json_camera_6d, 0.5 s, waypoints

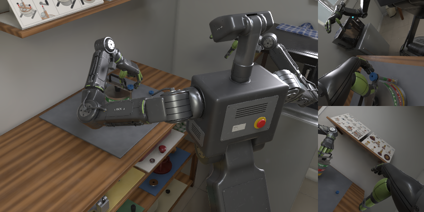R 286 -282 1494, -68 40 61, -62 -76 -19, 96, tips 15 -13 123, 21 105 124, 4 106 125, -13 107 121, -27 101 104. L -130 -91 1402, -9 75 66, -97 7 -22, 36, tips 15 -22 124, 24 -72 125, 6 -73 125, -10 -41 62, -22 -40 55. Base. Camera 933, 5 -83 -56
{"right": {"position": [0.286, -0.282, 1.494], "rotation": [-0.392, 0.504, -0.769, -0.616, -0.765, -0.187], "gripper": 0.096, "thumb": [0.015, -0.013, 0.123], "index": [0.021, 0.105, 0.124], "middle": [0.004, 0.106, 0.125], "ring": [-0.013, 0.107, 0.121], "little": [-0.027, 0.101, 0.104]}, "left": {"position": [-0.130, -0.091, 1.402], "rotation": [0.212, 0.662, -0.718, -0.973, 0.074, -0.219], "gripper": 0.036, "thumb": [0.015, -0.022, 0.124], "index": [0.024, -0.072, 0.125], "middle": [0.006, -0.073, 0.125], "ring": [-0.010, -0.041, 0.062], "little": [-0.022, -0.040, 0.055]}, "base": [0.000, 0.000, 0.000]}

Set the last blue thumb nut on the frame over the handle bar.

{"right": {"position": [0.286, -0.282, 1.494], "rotation": [-0.392, 0.503, -0.770, -0.616, -0.765, -0.187], "gripper": 0.096, "thumb": [0.015, -0.013, 0.123], "index": [0.021, 0.105, 0.125], "middle": [0.004, 0.107, 0.125], "ring": [-0.013, 0.107, 0.121], "little": [-0.028, 0.104, 0.102]}, "left": {"position": [-0.115, -0.135, 1.367], "rotation": [0.269, 0.652, -0.709, -0.963, 0.166, -0.213], "gripper": 0.038, "thumb": [0.015, -0.020, 0.124], "index": [0.023, -0.073, 0.125], "middle": [0.006, -0.074, 0.125], "ring": [-0.010, -0.041, 0.066], "little": [-0.021, -0.039, 0.059]}, "base": [0.000, 0.000, 0.000]}
